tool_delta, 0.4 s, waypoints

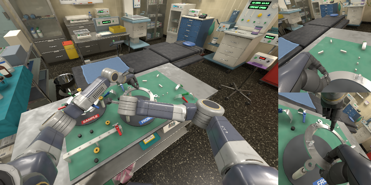R -22 497 373, 2 100 6, 25 -6 96, 0, tips 16 42 122, 22 54 124, 8 49 121, -10 43 56, -22 42 51. L -12 464 551, 51 86 -2, -14 6 -99, 0, tips 16 -39 124, 16 -56 126, 7 -45 63, -10 -43 56, -22 -42 51. Base. Camera 605, 0 68 73, 100 0 0

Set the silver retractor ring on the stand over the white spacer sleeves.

R497498511500501499500t498518492i499488494m497492495r500500500l500500500 L496503511500499500500t503475488i506528486m500500500r500501501l501501501 B500500500
